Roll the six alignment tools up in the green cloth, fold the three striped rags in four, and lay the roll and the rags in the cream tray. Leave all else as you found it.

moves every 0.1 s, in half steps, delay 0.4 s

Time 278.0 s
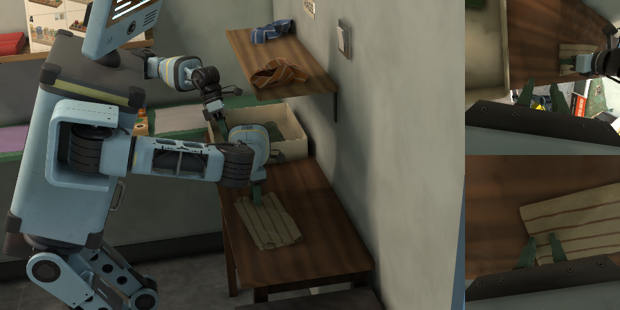C527 R499749657500600500525500403028e486677584 L480718700527585454495454411031e407673776

R503506494500500500494
R503506494
R501506492498502500495
hold
R503506494500500500497
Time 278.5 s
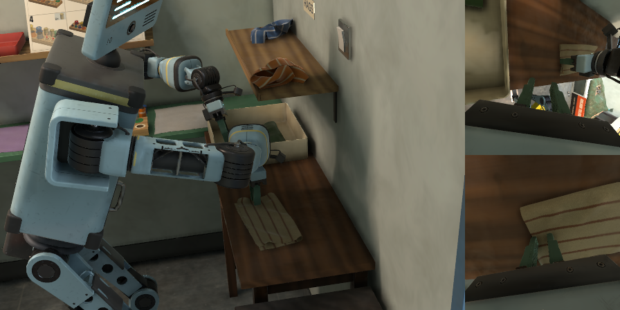C527 R499749657500600500525500403015e486677583 L480718700527585454495454411031e407673776

R503506492
hold
R501506494
R501506494
hold
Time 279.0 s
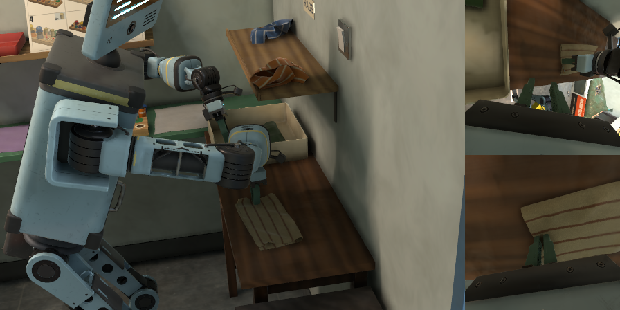C527 R499749656500600501524501403006e486677582 L480718700527585454495454412031e407673776

R501506494
hold
hold
hold
R500504498
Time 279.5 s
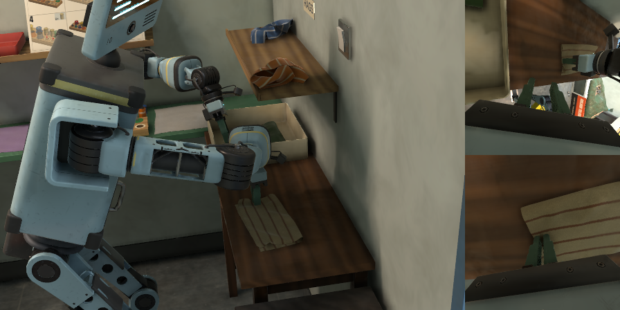C527 R499749655500600501524501403006e486677581 L480718700527585454495454411031e407673776

hold
R500500498498500502495
R500496500
R502490500500500500500
R500486500
R500482496502500500500
R503480494506500501500
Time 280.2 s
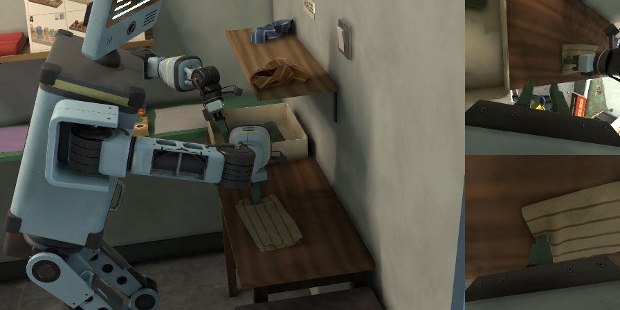C527 R499749655499600500524500403000e486677582 L480718700527585454495454411031e407673776

R505474491510500501500
R503472488512500501500
R503476490510500501500
R503484492508500501500
R502490496
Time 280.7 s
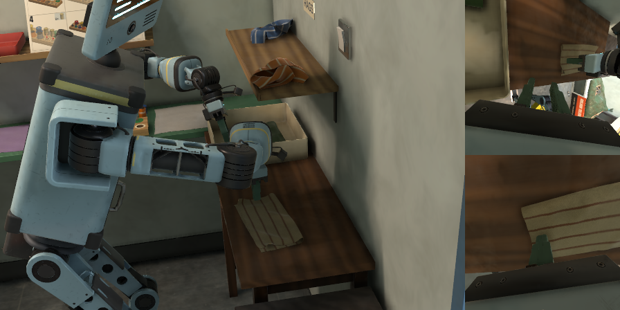C527 R500743654499600504524504403000e488675577 L480718700527585454495454412031e407673776

hold
hold
hold
R497510508494500499514
R494518515490500499536
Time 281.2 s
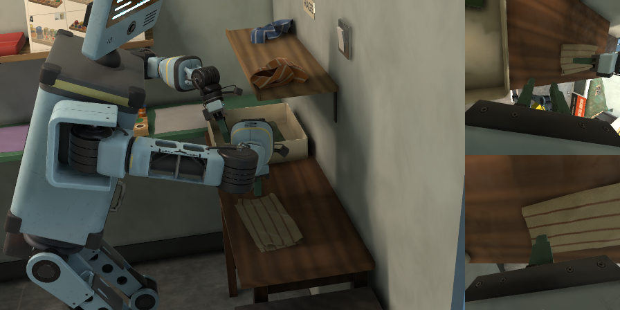C527 R500739652499599510524510404000e488674572 L480718700527585454495454411031e407673776

R491526523484500498500
R491528525482500498527
R492528519486500498500
R497524510
R500520502498500498500
R500516500
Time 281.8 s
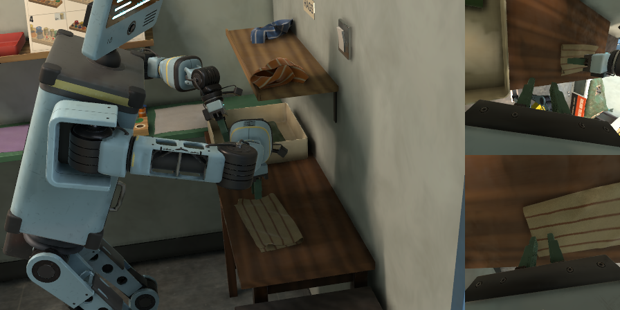C527 R499743656500600501524501403036e487675583 L480718700527585454495454411031e407673776

R500512500500500500500
hold
R500504500
hold
hold
